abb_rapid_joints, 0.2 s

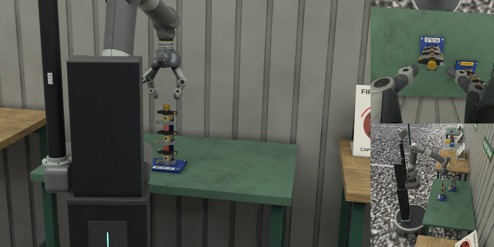R joints 33 4 15 110 -23 78 -117, 478 -136 304, 0 0 -100, 22 98 0, 60, tips 0 -42 176, 30 125 157, 0 41 178, -30 124 157. Torso joints 714. Base. Camera -1556 -236 757, 96 1 -27, 1 -100 1
MoveAbsJ [32.7,3.9,15.2,110.1,-23.0,78.3,-116.9], vmax, fine, tool0;
g_MoveTo 59.7;
Set_thumb [0.0,-42.4,176.1];
Set_index [30.3,124.6,157.0];
Set_middle [0.0,40.5,178.3];
Set_ring [-30.3,124.4,156.9];
Set_torso [714.4];
Set_base [0.0,0.0,0.0];

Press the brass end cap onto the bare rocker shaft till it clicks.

MoveAbsJ [33.3,-2.0,14.4,111.8,-23.4,83.6,-120.8], vmax, fine, tool0;
g_MoveTo 60.2;
Set_thumb [0.0,-42.8,176.1];
Set_index [30.3,124.4,157.2];
Set_middle [0.0,40.7,178.3];
Set_ring [-30.3,123.8,157.3];
Set_base [0.1,0.0,0.0];
